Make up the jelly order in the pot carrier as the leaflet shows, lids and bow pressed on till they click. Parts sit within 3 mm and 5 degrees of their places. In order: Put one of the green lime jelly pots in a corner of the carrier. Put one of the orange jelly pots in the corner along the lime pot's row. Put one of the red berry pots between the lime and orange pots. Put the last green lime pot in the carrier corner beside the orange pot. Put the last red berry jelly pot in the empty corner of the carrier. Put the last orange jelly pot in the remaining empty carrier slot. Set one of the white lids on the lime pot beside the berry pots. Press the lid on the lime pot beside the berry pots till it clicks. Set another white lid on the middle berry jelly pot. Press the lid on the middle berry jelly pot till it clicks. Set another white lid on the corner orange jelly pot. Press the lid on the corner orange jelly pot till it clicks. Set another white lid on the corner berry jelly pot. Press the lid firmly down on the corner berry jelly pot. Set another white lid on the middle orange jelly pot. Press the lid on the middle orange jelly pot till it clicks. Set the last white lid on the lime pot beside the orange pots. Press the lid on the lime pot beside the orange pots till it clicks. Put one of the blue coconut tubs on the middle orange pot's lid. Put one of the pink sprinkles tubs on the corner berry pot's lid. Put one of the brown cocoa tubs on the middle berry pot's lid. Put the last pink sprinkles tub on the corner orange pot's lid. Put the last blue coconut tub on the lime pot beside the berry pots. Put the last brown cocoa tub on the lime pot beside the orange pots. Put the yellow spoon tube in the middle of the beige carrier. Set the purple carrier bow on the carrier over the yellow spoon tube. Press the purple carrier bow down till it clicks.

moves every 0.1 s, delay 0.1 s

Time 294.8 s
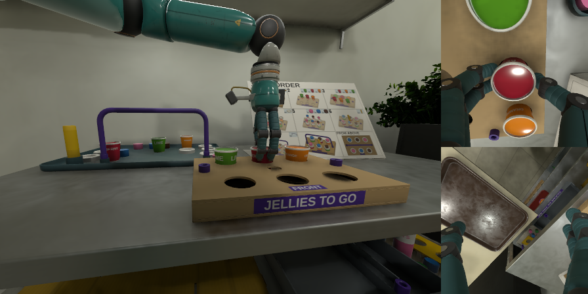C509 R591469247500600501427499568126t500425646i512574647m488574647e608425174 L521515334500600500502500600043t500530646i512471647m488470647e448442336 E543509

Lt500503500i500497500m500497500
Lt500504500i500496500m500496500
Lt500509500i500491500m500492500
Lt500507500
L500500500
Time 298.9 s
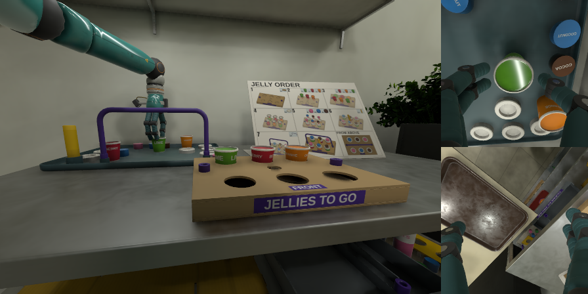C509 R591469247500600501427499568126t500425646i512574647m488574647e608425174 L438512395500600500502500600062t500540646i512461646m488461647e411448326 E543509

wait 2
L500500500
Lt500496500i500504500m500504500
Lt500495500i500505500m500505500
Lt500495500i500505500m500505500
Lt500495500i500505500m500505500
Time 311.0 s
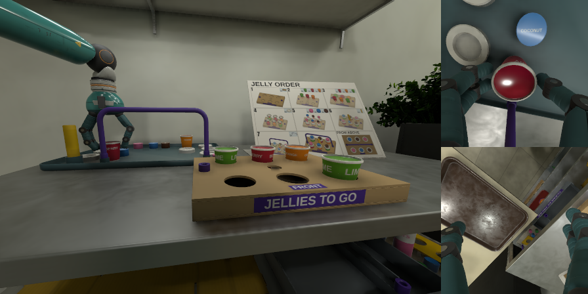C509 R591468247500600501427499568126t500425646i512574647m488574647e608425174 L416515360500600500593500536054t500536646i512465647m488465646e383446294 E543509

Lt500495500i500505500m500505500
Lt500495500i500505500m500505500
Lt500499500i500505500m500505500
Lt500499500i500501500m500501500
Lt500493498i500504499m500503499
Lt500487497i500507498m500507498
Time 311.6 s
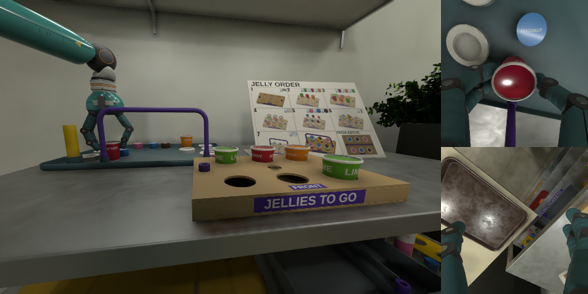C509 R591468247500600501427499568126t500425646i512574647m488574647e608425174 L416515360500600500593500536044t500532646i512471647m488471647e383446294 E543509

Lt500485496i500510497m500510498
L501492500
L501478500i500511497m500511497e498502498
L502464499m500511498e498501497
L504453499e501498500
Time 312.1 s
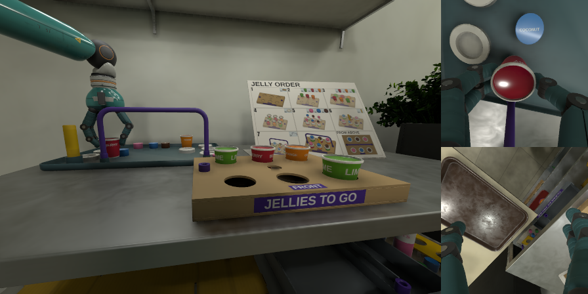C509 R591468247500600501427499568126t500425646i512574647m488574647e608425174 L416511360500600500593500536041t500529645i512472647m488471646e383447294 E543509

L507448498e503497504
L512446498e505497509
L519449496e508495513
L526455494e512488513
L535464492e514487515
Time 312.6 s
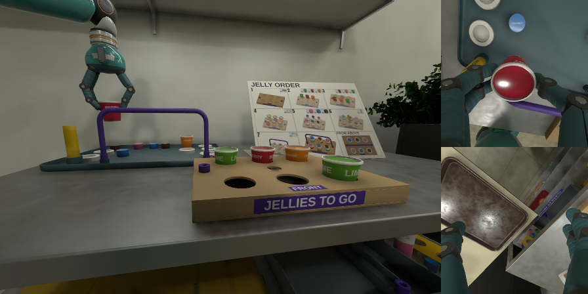C509 R591469247500600501427499568126t500425646i512574647m488574647e608425174 L421484359500600500593500536041t500529645i512472646m488471647e385445297 E543509

L545475489
L550485486
L551492483
L550495479
L549497474
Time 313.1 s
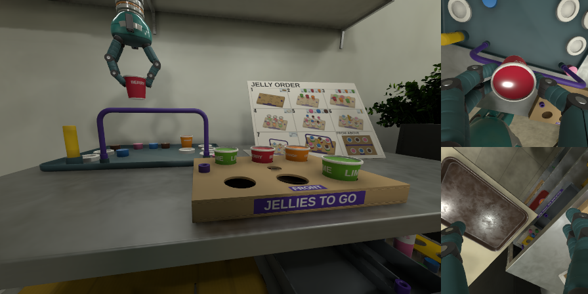C509 R591469247500600501427499568126t500425646i512574647m488574647e608425174 L444472353499600500593501536041t500529645i512472646m488471647e393442307 E543509

L546497471
L545497468499500499500
L543496466
L541497464
L540497462
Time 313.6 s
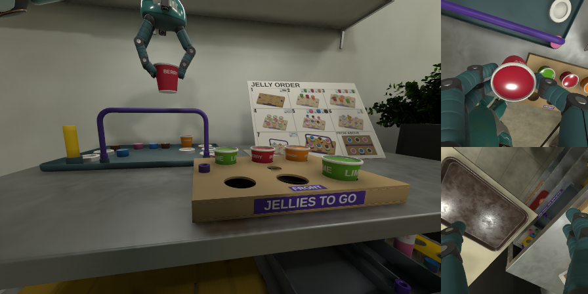C509 R591469247500600501427499568126t500425646i512574647m488574647e608425174 L470470337499600500593500536041t500529645i512472646m488471647e405442319 E543509

L540498461
L539502461e538498520
L537507461e540495516
L535514462
L533524465
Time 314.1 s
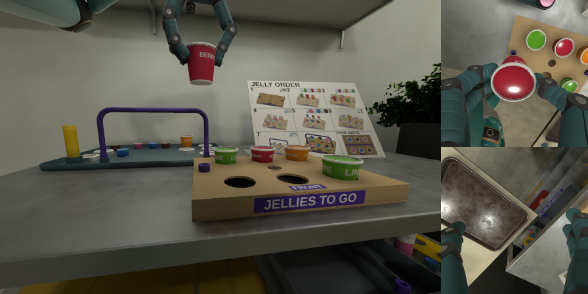C509 R591469247500600501427499568126t500425646i512574647m488574647e608425174 L491470316500600501593500536041t500529645i512472646m488471647e424442331 E543509

L527535472
L520544479
L513546486
L506541493
L502528498
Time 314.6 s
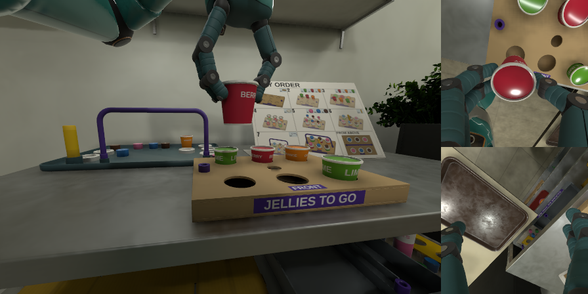C509 R591469247500600501427499568126t500425646i512574647m488574647e608425174 L504490302500600500593500536041t500529645i512472646m488471647e440447337 E543509

L500513500
L500503500
hold
hold
L500509501499500500500e497502500
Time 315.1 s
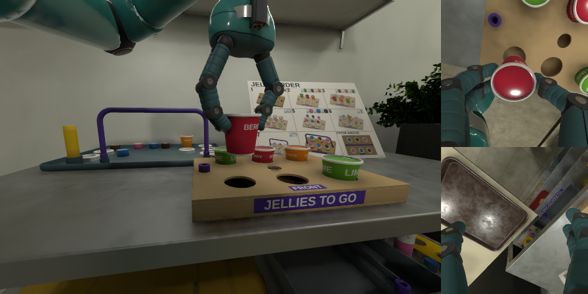C509 R591469247500600501427499568126t500425646i512574647m488574647e608425174 L504498302500600500593500536041t500529645i512472646m488471647e440450337 E543509

L500520502e494505501
L500526502499500500500
L500526501498500500500
L500523500
L500520500
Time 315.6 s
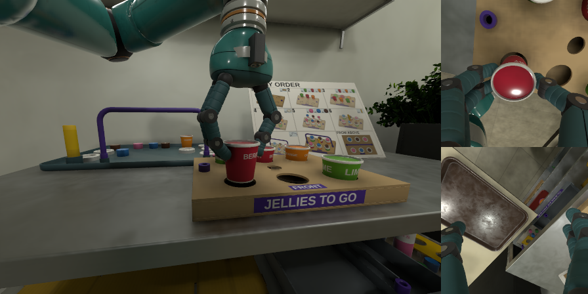C509 R591468247500600501427499568126t500425646i512574647m488574647e608425174 L504509302500600497593501536041t500529645i512472646m488471647e439454338 E543509

L500515500
L500511500
L500506500
hold
hold
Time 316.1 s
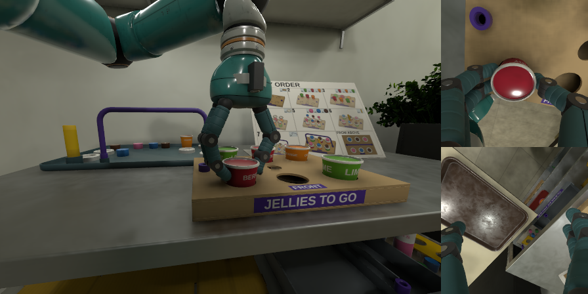C509 R591468247500600501427499568126t500425646i512574647m488574647e608425174 L505515302500600497593501536043t500530646i512471647m488470647e439457339 E543509

Lt500493499i500505499m500506499
Lt500499500i500501500m500500501
Lt500502500i500499500m500498500
Lt500503500i500497500m500497500
Lt500503500i500496500m500496500
Lt500507500i500492500m500493500
Lt500508500i500492500m500492500
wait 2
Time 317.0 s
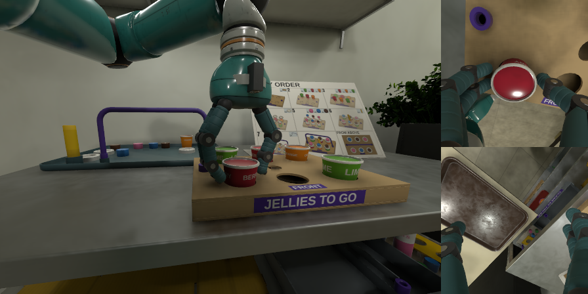C509 R591468247500600501427499568126t500425646i512574647m488574647e608425174 L504515302500600497593501536059t500538646i512463647m488462647e439457339 E543509

hold
L500492500i500499500
L500479500
L497466504501499500500
L491457510501497501500
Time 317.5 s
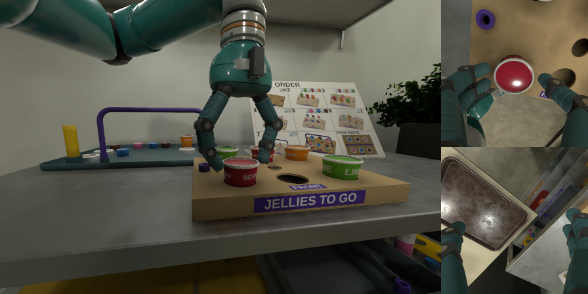C509 R591468247500600501427499568126t500425646i512574647m488574647e608425174 L504509302500600497593501536062t500540646i512461646m488461647e438455338 E543509

L483457518502495502500
L476464526502495502500
L474473534502494502500e465488486
L475480541502494502500e468490485
L477485545503494502500
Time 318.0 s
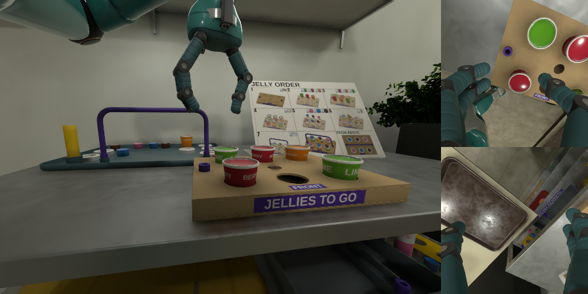C509 R591468247500600501427499568126t500425646i512574647m488574647e608425174 L493490316498600501589502545063t500540646i512461646m488460647e426447333 E543509

L480489548503494502500
L482491549503494502500
L483491550503495502500
L483492550503495502500
L484493550504494502500
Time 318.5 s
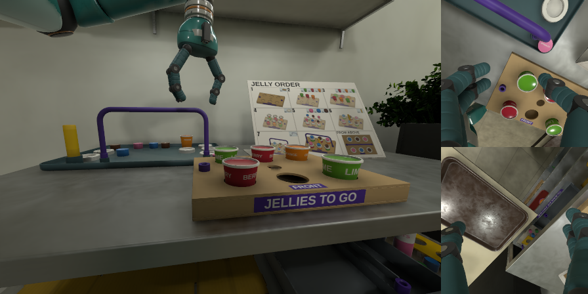C509 R591468247500600501427499568126t500425646i512574647m488574647e608425174 L483483342494600504584503554063t500540646i512461646m488460647e416446328 E543509

L485493551504494502500
L485494551503494502500
L486495551503494502500
L486495551504494503500
L486495551504494503500
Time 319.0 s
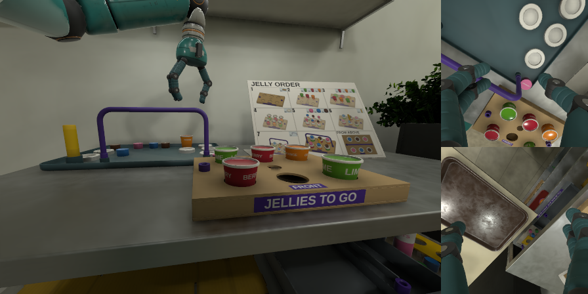C509 R591468247500600501427499568126t500425646i512574647m488574647e608425174 L474480369490599508577503563063t500540646i512461646m488460647e418447330 E543509

L487496551504494502500e521499509
L487499551504495502500
L487504552504495502500
L488513550504494502500
L489523545504494502500
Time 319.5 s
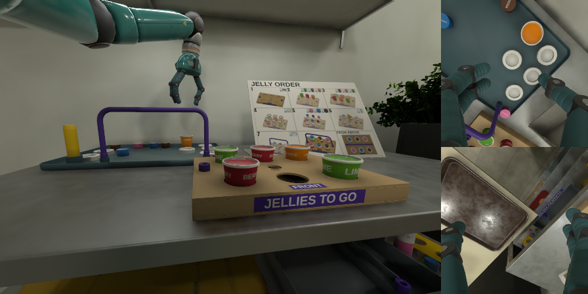C509 R591468247500600501427499568126t500425646i512574647m488574647e608425174 L466480397486598511570502572063t500540646i512461646m488460647e430448335 E543509

L491533538504494502500
L493542529504495502500
L496545519503495502500
L499541510503495502500
L501529504
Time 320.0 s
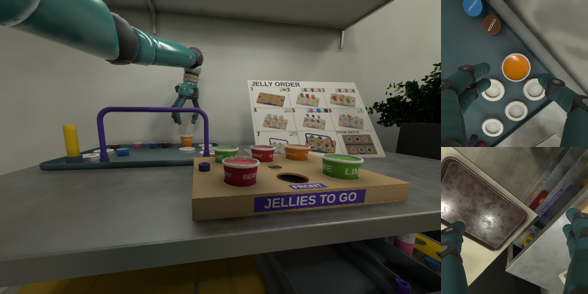C509 R591468247500600501427499568126t500425646i512574647m488574647e608425174 L461499413481597513562501579063t500540646i512461646m488460647e440455338 E543509

L501513501
L501503500501500500500
hold
L500500500
L500506500
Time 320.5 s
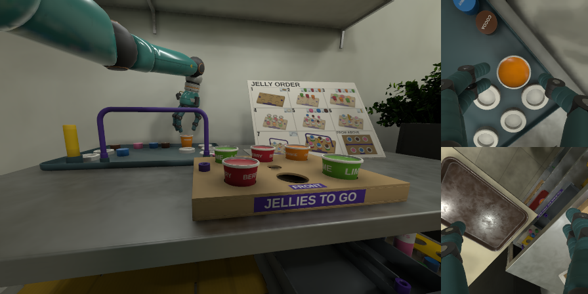C509 R591468247500600501427499568126t500425646i512574647m488574647e608425174 L461504413480597515561500580063t500540646i512461646m488460647e439458339 E543509

L500517501
L500524501
L500522500
L500515500
hold
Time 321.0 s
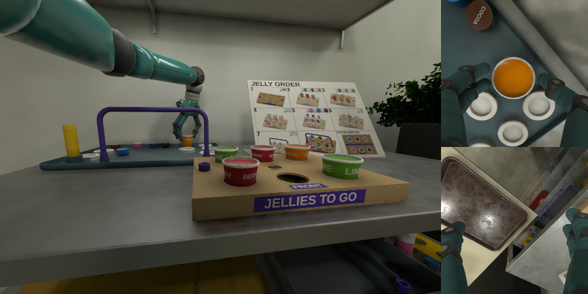C509 R591468247500600501427499568126t500425646i512574647m488574647e608425174 L461514413480597515561500580063t500540646i512461646m488460647e438462339 E543509

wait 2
L500500500t500495500i500505500m500505500
hold
Lt500495500i500505500m500505500
Lt500495500i500505500m500505500
Lt500495500i500505500m500505500
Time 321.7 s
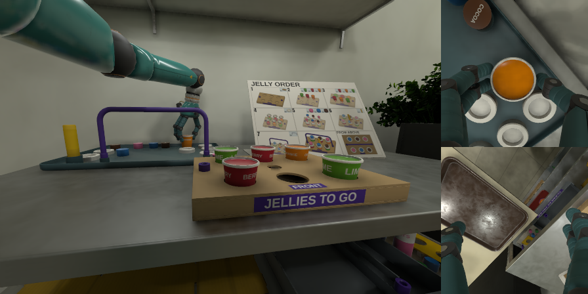C509 R591468247500600501427499568126t500425646i512574647m488574647e608425174 L461514413480597515561500580053t500535646i512466647m488465647e438462339 E543509

Lt500495500i500505500m500506500
Lt500495500i500505500m500506500
Lt500498500i500501500m500506500
Lt500497499i500502499m500502499
Lt500492498i500506499m500505498
Lt500487496i500510498m500509497
Lt500486496i500510498m500510497
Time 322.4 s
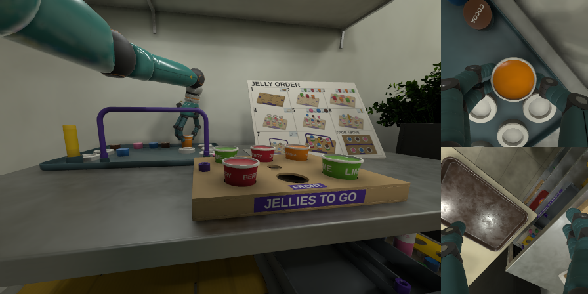C509 R591468247500600501427499568126t500425646i512574647m488574647e608425174 L461514413480597515561500580043t500531646i512470646m488471647e438462339 E543509

L501492499i500510498m500511498
L502478498
L506465493
L513457484
L521459475
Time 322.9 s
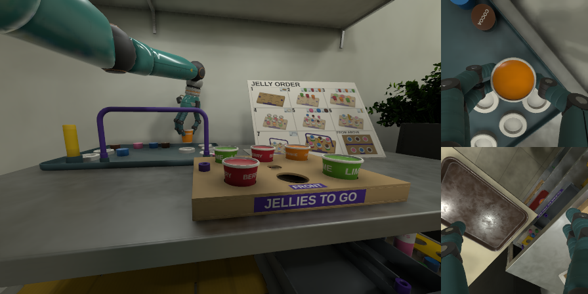C509 R591468247500600501427499568126t500425646i512574647m488574647e608425174 L462506412480597515561500580041t500529645i512471646m488471647e438459339 E543509

L528468467
L532477461
L535484458
L534488457
L533490455e502494499
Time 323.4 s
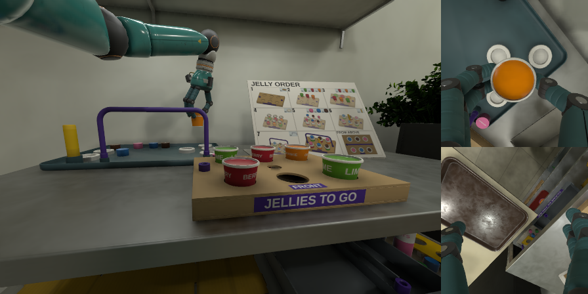C509 R591468247500600501427499568126t500425646i512574647m488574647e608425174 L477490394480597516561500579041t500529645i512471646m488471647e435453337 E543509

L531491454e504486498
L530492452e504484497
L529492451e508485498
L529492451e511482497
L528493450e513482497
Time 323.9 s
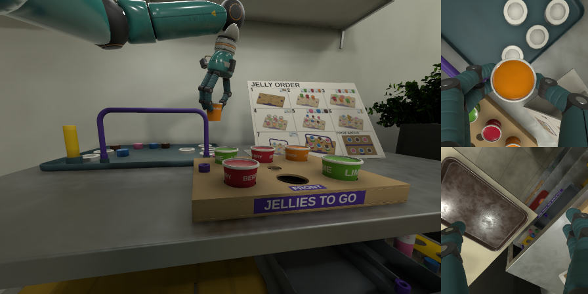C509 R591469247500600501427499568126t500425646i512574647m488574647e608425174 L494486369480597516561499579041t500529645i512471646m488471647e437447336 E543509

L527493449e517482497
L526493449e518481496
L525494449e521483496
L525494450e523480494
L525496449e526480493
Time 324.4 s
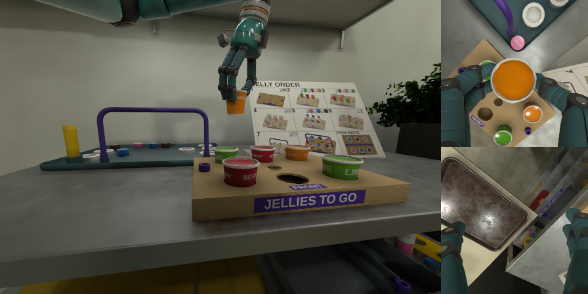C509 R591468247500600501427499568126t500425646i512574647m488574647e608425174 L508482342480597516561500580041t500529645i512471646m488471647e446437334 E543509

L524499449e529484493
L524504450
L523512452
L521523456
L515532467
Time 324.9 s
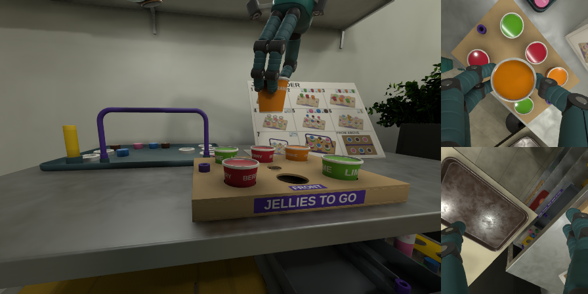C509 R591469247500600501427499568126t500425646i512574647m488574647e608425174 L521484315480597516561499580041t500529645i512471646m488471647e463430331 E543509

L509535481
L503528492
L501513498
hold
hold
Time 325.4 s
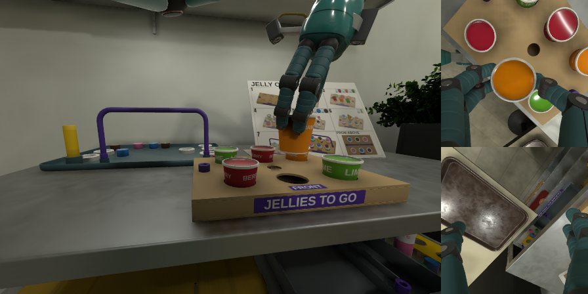C509 R591469247500600501427499568126t500425646i512574647m488574647e608425174 L526498305480597515561500580041t500529645i512471646m488471647e472435331 E543509

hold
L500510500
L500520500e503507502
L500526499e504507502
L500525499
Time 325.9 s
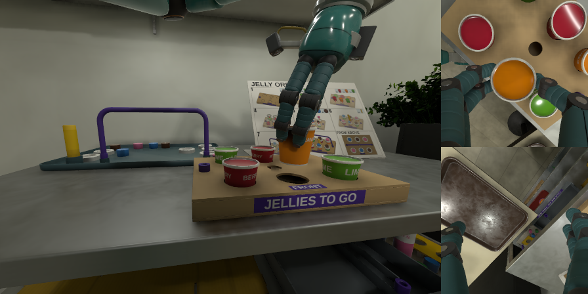C509 R591468247500600501427499568126t500425646i512574647m488574647e608425174 L526503305480597515560500580041t500529645i512471646m488471647e473436332 E543509

L500523500
L500520500
L500515500
L500511500
hold
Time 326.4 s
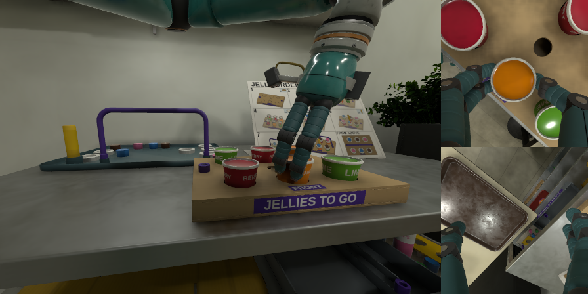C509 R591469247500600501427499568126t500425646i512574647m488574647e608425174 L526514305480597515561500580041t500529645i512471646m488471647e475441333 E543509

hold
L500502500t500490498i500508498m500508498
Lt500497500i500503500m500503500
Lt500501500i500499500m500499500
Lt500502500i500498500m500498500
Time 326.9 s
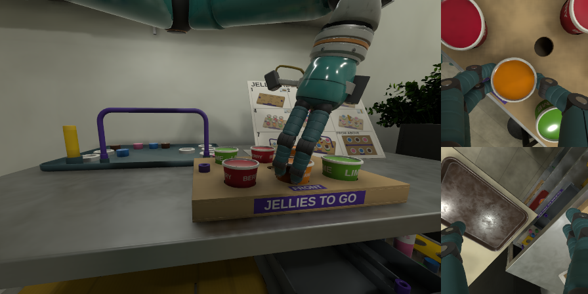C509 R591469247500600501427499568126t500425646i512574647m488574647e608425174 L526515305480597515561500580042t500530645i512470646m488471647e475442333 E543509

Lt500503500i500496500m500496500
Lt500504500i500496500m500495500
Lt500510500i500490500m500487500
Lm500486500
Lm500487499
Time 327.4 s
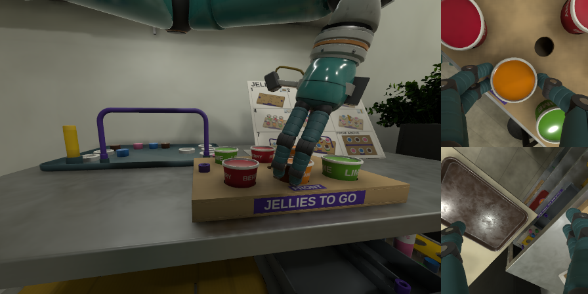C509 R591469247500600501427499568126t500425646i512574647m488574647e608425174 L526515305480597515561500580058t500538645i512463647m488463647e475442333 E543509

Lt500503500
L499497500m500499500
L498486501m500504500
L495474505500499500500m500505501
L485469514499497499500
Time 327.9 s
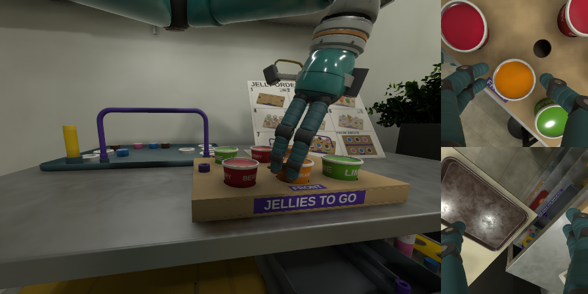C509 R591469247500600501427499568126t500425646i512574647m488574647e608425174 L525511305480597515561500580068t500542645i512459646m488456646e474441333 E543509

L474469524499495498500
L467472530499493497500
L465475533499493497500
L465478535499493498500e448497497
L467480537499493498500e453500495
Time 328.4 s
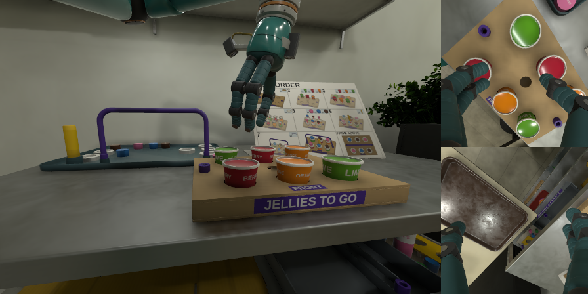C509 R591469247500600501427499568126t500425646i512574647m488574647e608425174 L510496319484598511552499586067t500542645i512459646m488459647e451437334 E543509

L468482539500492498500e457503494
L469484541500492498500e463504493
L471485543499493498500
L473485544499493498500
L474486544500493498500
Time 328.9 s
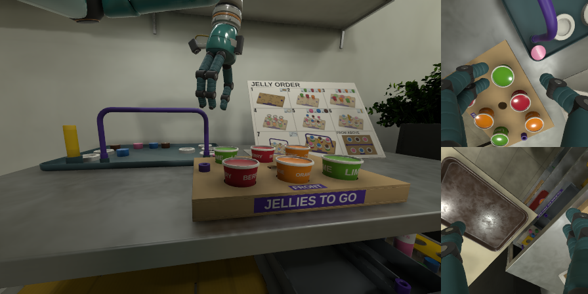C509 R591468247500600501427499568126t500425646i512574647m488574647e608425174 L493487341487599507539499592067t500542645i512459646m488459647e429438331 E543509

L474487545500493498500
L474488546500493497500
L475489546500493497500
L476493546500493498500
L476498546500493498500
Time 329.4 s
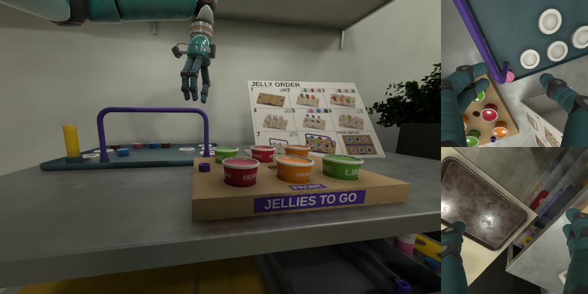C509 R591468247500600501427499568126t500425646i512574647m488574647e608425174 L479480366492600504526499596067t500542645i512459646m488459647e421441329 E543509

L476508545500493498500e503501502
L478519543500493498500e505502503
L482531536500493497500
L486542528500493497500
L490548519500493498500
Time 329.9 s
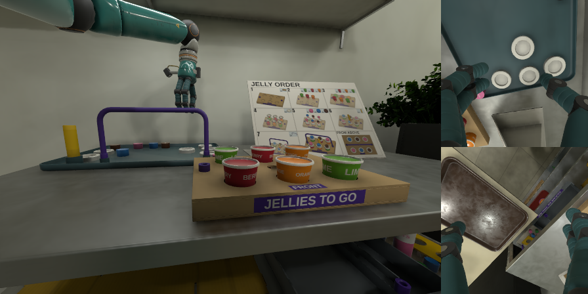C509 R591468247500600501427499568126t500425646i512574647m488574647e608425174 L468490387496600501513500599067t500542645i512459646m488459647e423443330 E543509

L494550512500493498500
L497545507500493497500
L499536503500495498500
L499521500500497499500
L500507500
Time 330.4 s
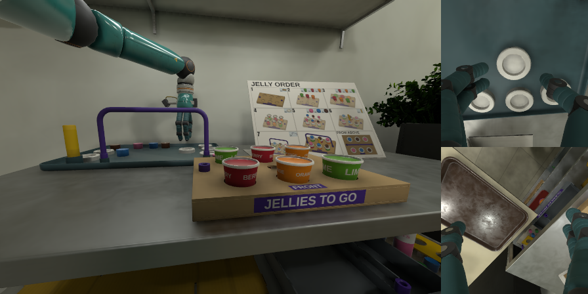C509 R591468247500600501427499568126t500425646i512574647m488574647e608425174 L465512392499600499502501600067t500542645i512459646m488459647e422449332 E543509

hold
hold
L500511500
L499522500
L499523500
L500517500
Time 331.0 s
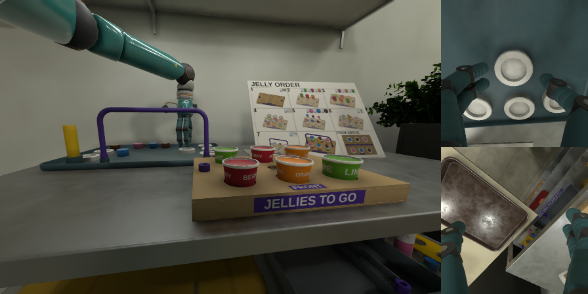C509 R591468247500600501427499568126t500425646i512574647m488574647e608425174 L465518392500600500501500600067t500542645i512459646m488459647e422450332 E543509

L501510499
hold
hold
hold
Lt500495500i500505500m500505500
hold
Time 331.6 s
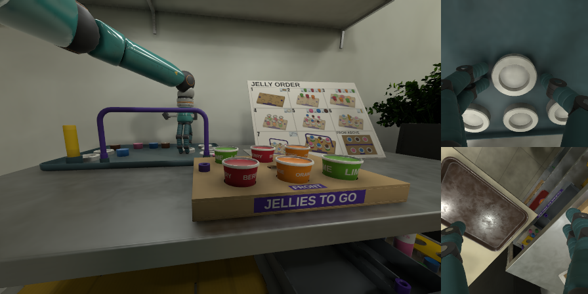C509 R591468247500600501427499568126t500425646i512574647m488574647e608425174 L465522392500600500502500600066t500542645i512459646m488459647e422451333 E543509

Lt500495500i500505500m500505500
Lt500495500i500505500m500505500
Lt500495500i500505500m500505500
Lt500499500i500501500m500505500
Lt500498500i500501500m500502500
Lt500492499i500505500m500505499
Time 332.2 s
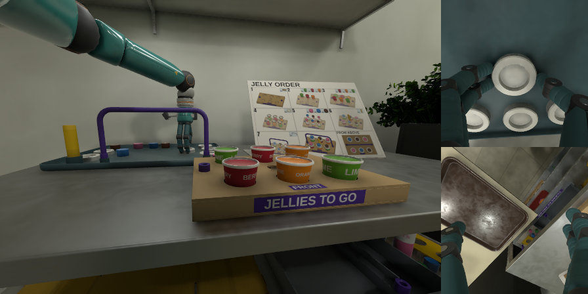C509 R591468247500600501427499568126t500425646i512574647m488574647e608425174 L465522392500600500502500600054t500537646i512465647m488466647e422451333 E543509

Lt500487497i500509498m500508498
Lt500485497i500511498m500510498
L500493500i500512498m500511498
L500480500t500486497
L501466499
L501456496e498488496
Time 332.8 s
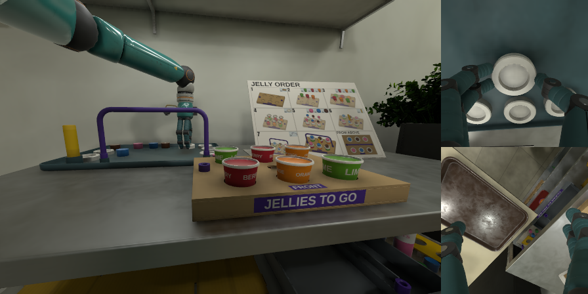C509 R591468247500600501427499568126t500425646i512574647m488574647e608425174 L465517392500600500502500600052t500535645i512466646m488467647e422451332 E543509

L503450492e498485495
L505449488
L508453481
L511457474
L514464467
